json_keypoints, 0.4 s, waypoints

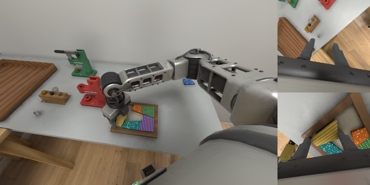R 355 -61 41, 0 1 -100, 50 -87 -1, 72. L 424 190 332, 37 -3 -93, -93 7 -37, 46. Base. Head -26 49. Camera 110 -34 478, 59 -29 -75, -44 -90 0
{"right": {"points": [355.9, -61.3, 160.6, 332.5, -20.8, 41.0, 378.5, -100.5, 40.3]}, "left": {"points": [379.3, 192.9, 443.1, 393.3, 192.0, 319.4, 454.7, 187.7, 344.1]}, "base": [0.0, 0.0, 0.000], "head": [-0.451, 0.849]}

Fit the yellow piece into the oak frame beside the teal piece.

{"right": {"points": [355.7, -60.2, 152.2, 334.7, -23.9, 32.4, 375.8, -95.2, 31.9]}}
